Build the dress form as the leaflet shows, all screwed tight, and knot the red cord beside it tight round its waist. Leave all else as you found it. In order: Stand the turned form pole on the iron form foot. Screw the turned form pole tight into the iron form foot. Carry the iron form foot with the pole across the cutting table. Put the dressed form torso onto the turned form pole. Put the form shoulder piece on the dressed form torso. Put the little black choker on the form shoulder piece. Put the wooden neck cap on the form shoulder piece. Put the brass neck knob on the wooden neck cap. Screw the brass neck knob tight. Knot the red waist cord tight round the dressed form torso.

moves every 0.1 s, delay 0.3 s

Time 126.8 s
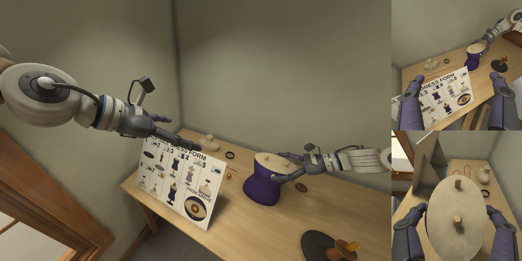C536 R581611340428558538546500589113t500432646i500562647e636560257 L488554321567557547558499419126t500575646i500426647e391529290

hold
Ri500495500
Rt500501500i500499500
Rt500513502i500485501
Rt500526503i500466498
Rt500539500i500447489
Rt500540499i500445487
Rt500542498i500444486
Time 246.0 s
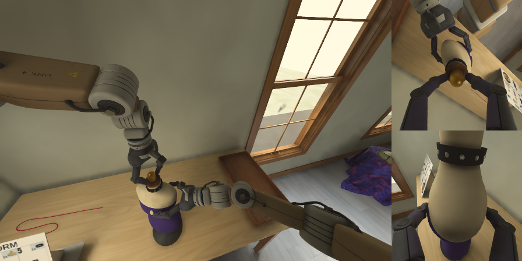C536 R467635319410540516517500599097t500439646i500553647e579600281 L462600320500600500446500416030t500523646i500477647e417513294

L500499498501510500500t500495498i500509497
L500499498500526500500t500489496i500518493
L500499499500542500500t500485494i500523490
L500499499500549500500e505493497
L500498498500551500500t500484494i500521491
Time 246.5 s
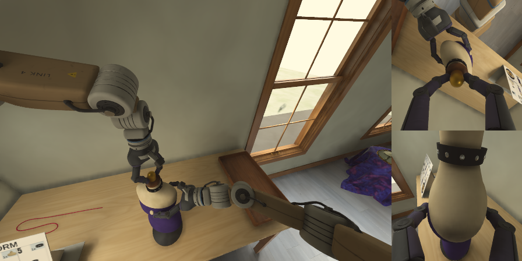C536 R467635319410540516517500598097t500439646i500553647e579600281 L462600320500600501435501424023t500520646i500481646e417513293

L501498498500552500500t500485494
L501498499500551500500
L501498499501551500500e507492496
L500499499501551500500
L500498498500551500500
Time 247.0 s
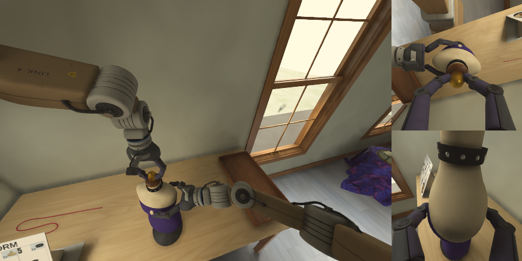C536 R467635319410540516517500598097t500439646i500553647e579600281 L462600319500600500400500507020t500519645i500483646e418509292

L501498498500550501500
L501499499500550501500e508492496
L501499499500552500500
L501498498500552500500
L500498498500551500500e501500499
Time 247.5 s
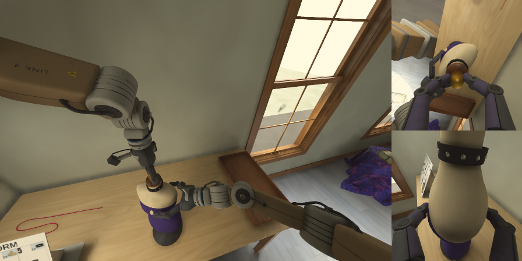C536 R467635319410540516517500598097t500439646i500553647e579600281 L462600320500600500449499586020t500519645i500483646e420505289

L500499499500551500500
L500499499500551500500e500502502
L500499498500552500500
L500499498500552500500e499503502
L500498498500551500500
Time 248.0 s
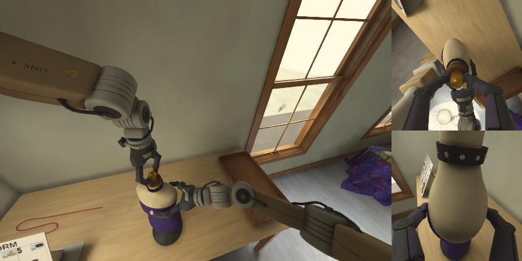C536 R467635318410540516517500599097t500439646i500553647e579600281 L462599320500600500542500591020t500519645i500483646e422502288

L500499499500551500500e500502501
L500499499501550500500
L500498498501551500500e501501501
L500498498500551500500
L500499498500552500500e501503502
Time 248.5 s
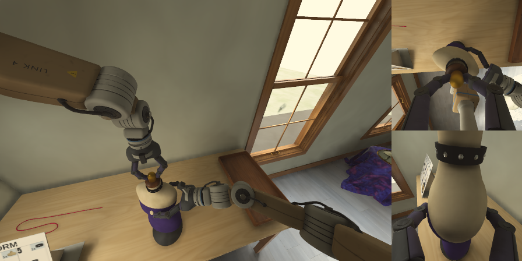C536 R467635318410540516517500599097t500439646i500553647e579600281 L462599320500600500599500516020t500519645i500483646e422503288

L500499499500551501500e501503503
L500498498500547501500
L501498498500530500500
hold
Lt500489496i500514495
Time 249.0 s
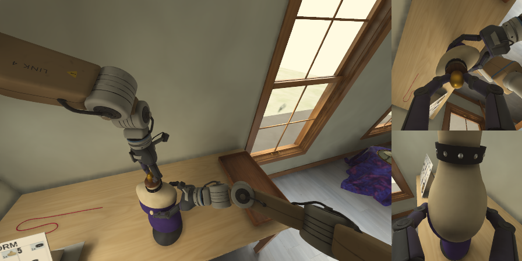C536 R467635319410540516517500598097t500439646i500553647e579600281 L462600320500600500570500428020t500519645i500483646e422503288

Lt500493498i500508498
Lt500495498i500506498
Lt500498499i500503499
L500499499500499500500t500501500i500500499
L500499499500496500500t500503500i500498500
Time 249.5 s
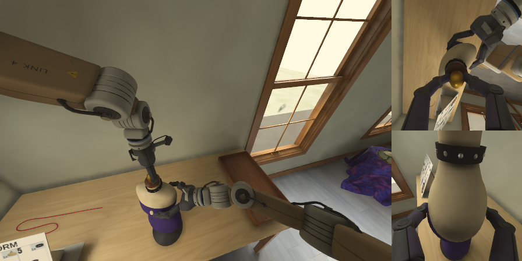C536 R467635319410540516517500599097t500439646i500553647e579600281 L462600320500600500556500417021t500519646i500482646e422502288

L500498498500490500500t500504500i500496500
L500498498500474500500i500497500
L500499498500457500500
L500499499500450500500i500499500
L500499499500450500500i500498500
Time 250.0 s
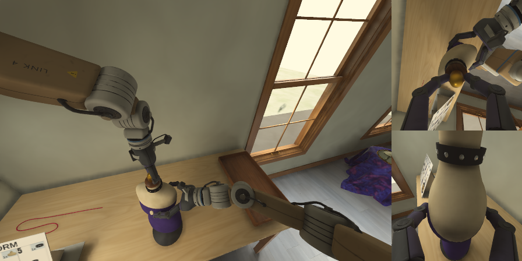C536 R467635319410540516517500599097t500439646i500553647e579600281 L462599320500600500566500425028t500523646i500478647e422502288

L500499498500449500500t500501500
L500499498500449500500
L500499498500449500500e499506503
L501499499500449500500
L500498499500448500500
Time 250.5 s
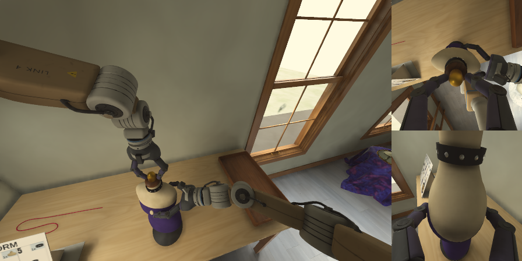C536 R467635319410540516517500599097t500439646i500553647e579600281 L462600320500600500600500509032t500525646i500476646e419507290

L500498498500449500500
L500499498500450500500
L501499498500450500500
L501499499500448500500e502502502
L500499499500449500500e503498500
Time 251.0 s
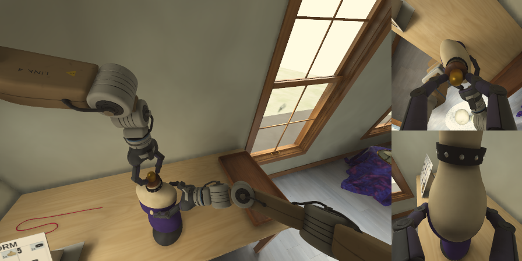C536 R467635319410540516517500599097t500439646i500553647e579600281 L462599320500600500549500587033t500525646i500475646e417510292

L500499498500449500500
L500499498500450500500e502500500
L500499498500449500500
L501498498500449500500e502502501
L501499499500449500500e503499500
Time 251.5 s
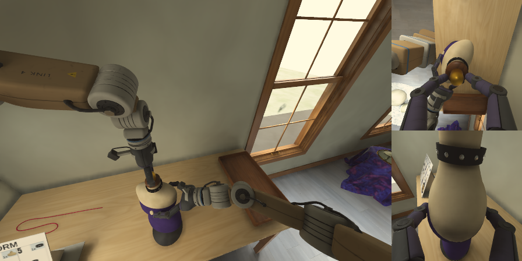C536 R467635319410540516517500599097t500439646i500553647e579600281 L462600320500600500455500590033t500525646i500475646e416512293

L500499499500449500500
L500499498500449500500e501501501
L500499498500449499500e501499500
L501498498500449499500
L500498499500449500500e502500500
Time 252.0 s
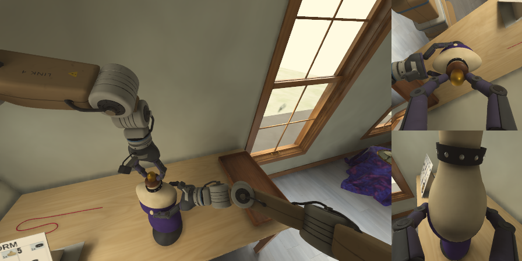C536 R467635319410540516517500599097t500439646i500553647e579600281 L462599320500600500401500514033t500525646i500475646e417512293

L500499499500450500500
L501499498500452500500e500504502
L500499498500470500500
L500499499500489500500
hold
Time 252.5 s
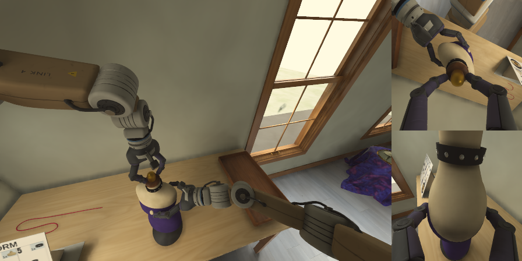C536 R467635319410540516517500599097t500439646i500553647e579600281 L462599320500600500432500427033t500525646i500475646e417512293

hold
L500498498t500496500i500505500
L499498498501501500500
hold
L500499498500502500500t500496500i500505500
L500499498500504500500t500496500i500505500
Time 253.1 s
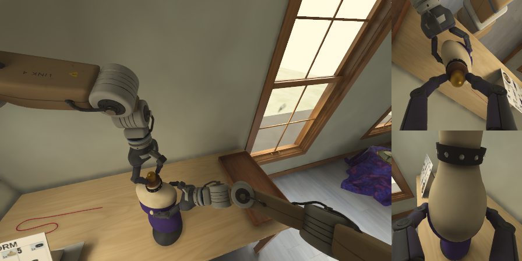C536 R467635319410540516517500599097t500439646i500553647e579600281 L462599320500600500447500415032t500524646i500476646e417513294

L500499499500509500500t500501500i500501500
L500499499500526500500t500496498i500508497
L500499498500542500500t500490496i500517493
L500499498500550501500t500484494i500522490e506492497
L501498498500550501500i500521491
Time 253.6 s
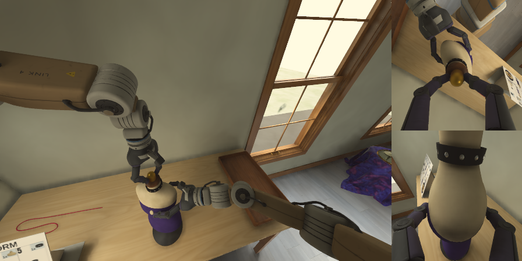C536 R467635319410540516517500599097t500439646i500553647e579600281 L461599320500600501440501420024t500521646i500481647e416513293

L501498498500551500500
L501498498500552500500e504493496
L500498499500552500500i500521491
L500498499500550500500
L500498499500551500500e506492496
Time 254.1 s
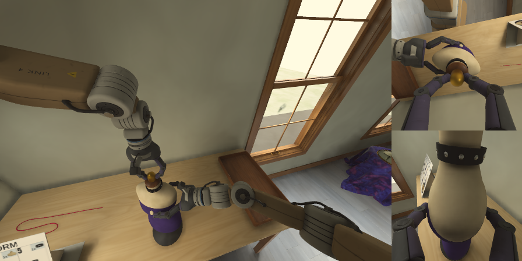C536 R467635318410540516517500599097t500439646i500553647e579600281 L461600319500600500400500496021t500519645i500482646e418509292

L500498498501551500500
L500498498501551500500
L500498498500551501500
L501498499500551501500
L501498499500552500500
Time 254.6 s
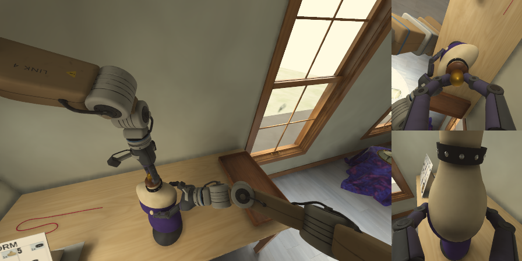C536 R467635319410540516517500598097t500439646i500553647e579600281 L461600320500600500441500581021t500519645i500482646e420505289

L500498498500551500500e501500500
L500498498500551500500e499503502
L500498498500551500500
L500498499500552500500e500501501
L500498499501551500500
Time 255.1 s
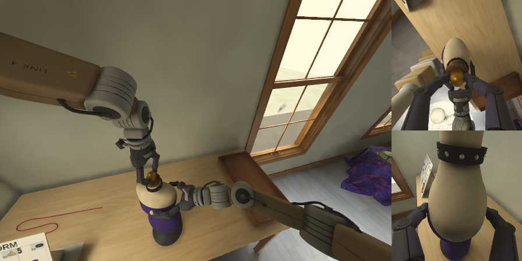C536 R467635319410540516517500598097t500439646i500553647e579600281 L461600320500600500533500594021t500519645i500482646e422503288

L500498499501551500500e500503502
L500498498500550500500
L500498498500552500500e501502501
L501498499500551500500
L500498499500551500500e503500501
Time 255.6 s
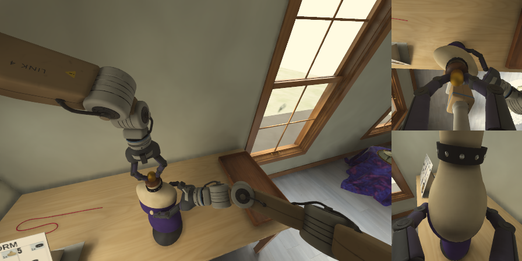C536 R467635319410540516517500598097t500439646i500553647e579600281 L461600320500600501596500526021t500519645i500482646e421503288

L500498498501551500500e500502502
L500498498501548500500
L500498498500530501500
hold
L501498499500501500500
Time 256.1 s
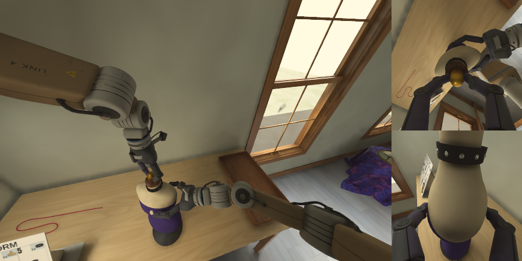C536 R467635319410540516517500598097t500439646i500553647e579600281 L461600320500600500576500435021t500519645i500482646e421503288

hold
Lt500489496i500516494
Lt500496499i500506498
L500498498500499500500t500501500i500499500
L500498498500496500500t500503500i500497500
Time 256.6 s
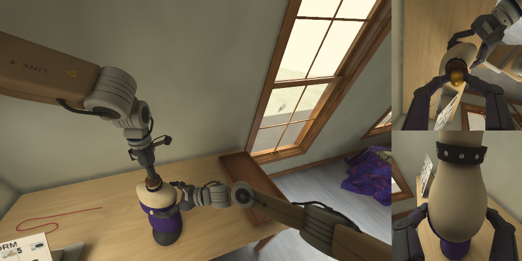C536 R467635319410540516517500598097t500439646i500553647e579600281 L461599320500600500556500417021t500519645i500482646e422502287

L500499498500490500500t500504500i500496500
L501499499500474500500
L500499499500458500500t500501500
L500499499500451500500t500501500i500498500
L500499498500448500500i500498500
L500498498501449500500t500501500i500498500
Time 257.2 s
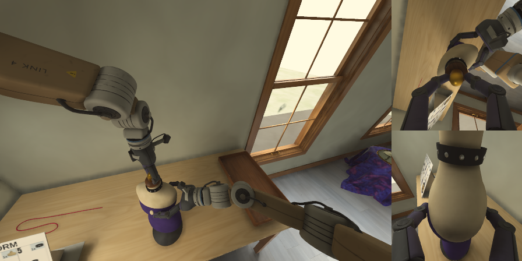C536 R467635319410540516517500599097t500439646i500553647e579600281 L462599320500600500572500431029t500524646i500478646e422503288

L500498498501449500500t500501500
L501499498500450500500
L501499499500449500500
L500499499500449500500e499506504
L500499498500448500500
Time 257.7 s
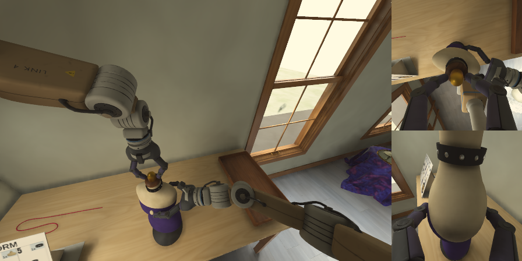C536 R467635319410540516517500599097t500439646i500553647e579600281 L461599320500600501598500519033t500525646i500476646e418507291

L500499498500448500500
L500499498500449500500
L500499499500449500500e500503501
L501499499500449500500e502499499
L501498498500449500500
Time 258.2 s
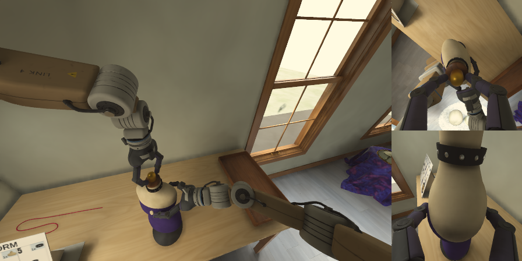C536 R467635319410540516517500599097t500439646i500553647e579600281 L461600320500600500540500592033t500525646i500475646e417512293

L501498498500449500500e500499500
L500499499500448500500
L500499498500449500500e500502501
L500499498500449500500e501498499
L500499499500449500500
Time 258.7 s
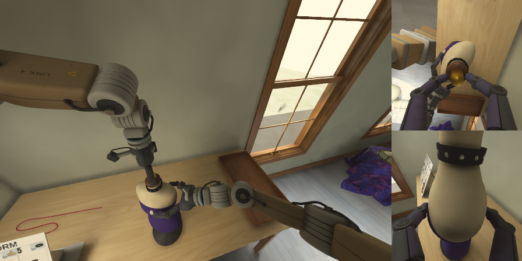C536 R467635319410540516517500599097t500439646i500553647e579600281 L461599320500600500447500585033t500525646i500475646e417512293

L501499499501449500500e501501501
L501499498501450500500e501499500
L500498498500450499500
L500499498500449499500e501500500
L500499498500449500500
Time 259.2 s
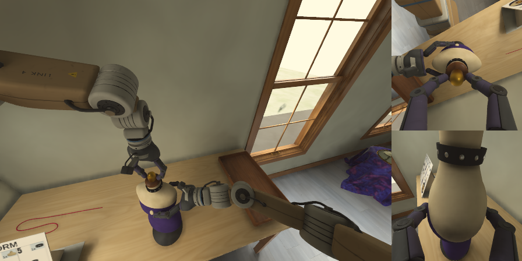C536 R467635319410540516517500599097t500439646i500553647e579600281 L461600320500600501400500503033t500525646i500475646e417512293

L500498498500452500500
L500499499500470499500
hold
L500499498500499500500
hold
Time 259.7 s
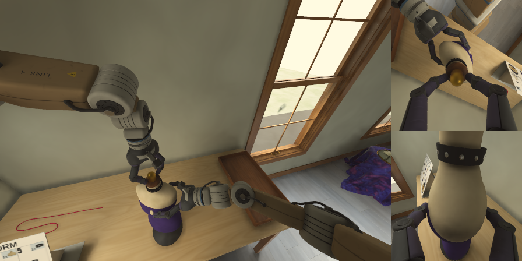C536 R467635319410540516517500599097t500439646i500553647e579600281 L461599319500600501439500420033t500525646i500475646e416513294

Lt500496500i500505500
hold
Lt500496500
L500498499500501500500t500496500i500505500
L500498499500502500500t500496500i500505500e503497499
L500499498500504500500t500500501i500501500
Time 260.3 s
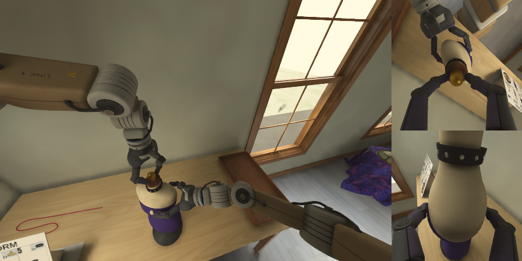C536 R467635319410540516517500599097t500439646i500553647e579600281 L461600319500600500446501416028t500522646i500478646e416514294

L501499498500509500500t500495498i500509497
L500499499500526500500t500489496i500518493
L500499499500543500500t500485493i500522490
L501498498500550500500t500486494e505492497
L501498498501550500500t500485494i500522491
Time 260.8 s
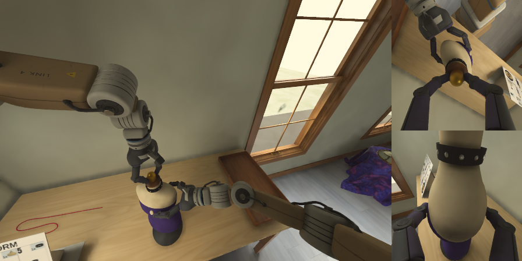C536 R467635319410540516517500599097t500439646i500553647e579600281 L461599320500600500440500420024t500521646i500480647e416513293

L500497498501551500500
L500498498500551501500
L501498499500552501500e508492496
L501498499500551500500
L500498498500550500500
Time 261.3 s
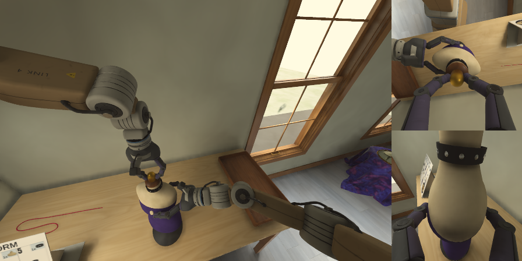C536 R467635319410540516517500598097t500439646i500553647e579600281 L461600319500600500400500496020t500519645i500482646e417509292

L500498498500551500500e506492495
L500498499501551500500
L500498498501551500500
L500498498500552500500
L500498499500551501500e503499500
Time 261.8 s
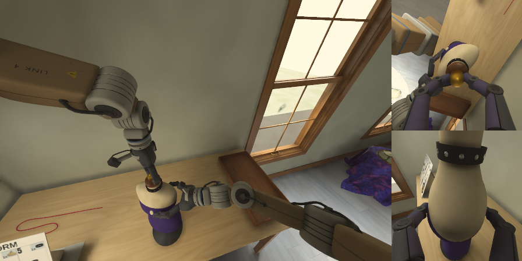C536 R467635318410540516517500598097t500439646i500553647e579600281 L462600320500600500441500581020t500519645i500482646e420505289

L501498499501550500500
L500498498500550500500e500501501
L500498498500551501500
L500498499501551500500e501502501
L500498499501550500500
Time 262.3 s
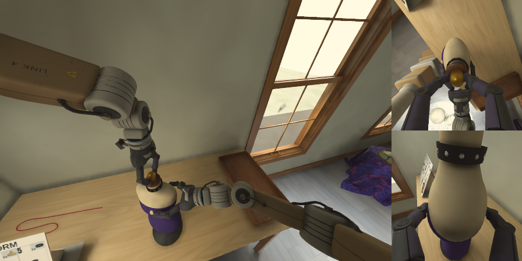C536 R467635319410540516517500598097t500439646i500553647e579600281 L462600320500600500533500594020t500519645i500482646e422503288

L500498498500550500500e501501501
L500497498500551500500
L500498499500552500500e500503502
L501498499500552500500
L501498499500551500500e502501501
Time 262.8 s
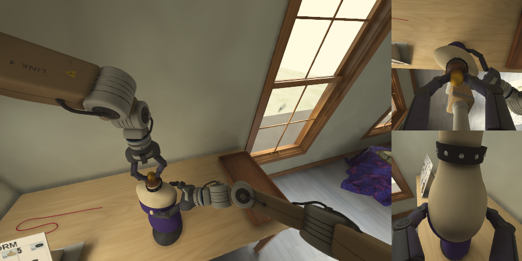C536 R467635319410540516517500598097t500439646i500553647e579600281 L461600319500600500596500527020t500519645i500482646e422502288

L500498498501550500500e500503503
L500498498500547500500
L500498498500530500500
hold
L500498499500502500500
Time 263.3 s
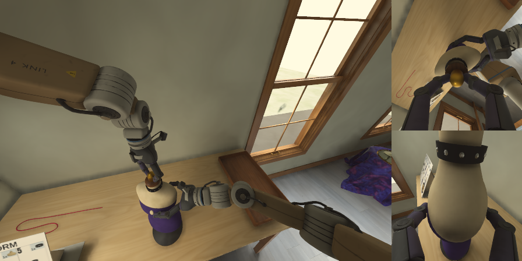C536 R467635319410540516517500598097t500439646i500553647e579600281 L462600320500600501576500435020t500519645i500483646e421503288

L500498499
hold
Lt500489496i500516494
L501498498500499500500t500496499i500506499
L501498498500498500500t500501500i500499500
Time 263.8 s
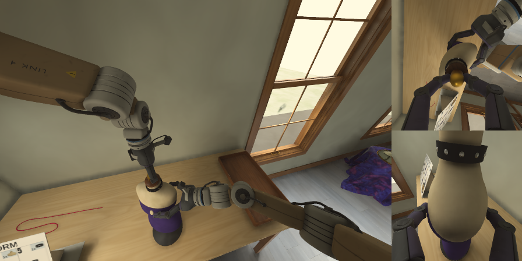C536 R467635319410540516517500598097t500439646i500553647e579600281 L461600320500600500556500417020t500519645i500483646e422502287

L500498498500496500500t500503500i500497500
L500499499500491500500t500504499i500496499
L500499499500475500500
L500499498500460500500
L500499498500454500500t500501500i500497500
L500499498500452500500t500501501
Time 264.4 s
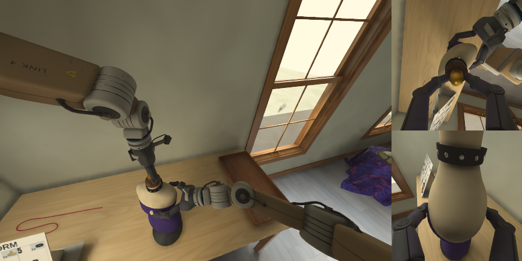C536 R467635319410540516517500599097t500439646i500553647e579600281 L462600320500600500562500422027t500522645i500479646e422502288

L500498499500451500500i500498501
L500498499500453500500t500501501
L500499498500453500500
L500499498500451500500
L501499499500453500500e500505503
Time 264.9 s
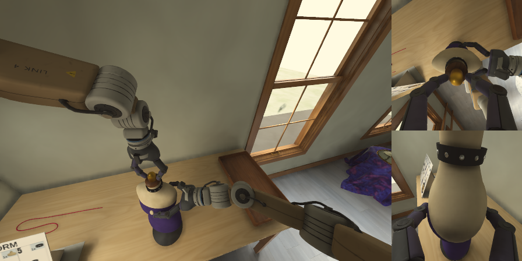C536 R467635319410540516517500599097t500439646i500553647e579600281 L461599320500600500600500496032t500525646i500476646e419507290

L501499499500452500500
L500498498500452500500
L500499498500453500500
L500499498500453500500
L500499498500452500500e502500500
